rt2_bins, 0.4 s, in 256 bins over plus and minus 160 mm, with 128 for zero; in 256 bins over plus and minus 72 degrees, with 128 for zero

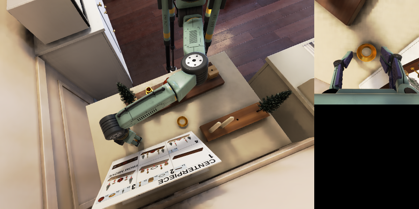R 831 -220 29, 0 1 -100, 34 94 1, 75. Base. Camera 906 7 754, -34 -16 -93, -15 98 -12

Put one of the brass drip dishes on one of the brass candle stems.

0 128 128 123 128 128 128 96 128 128 128
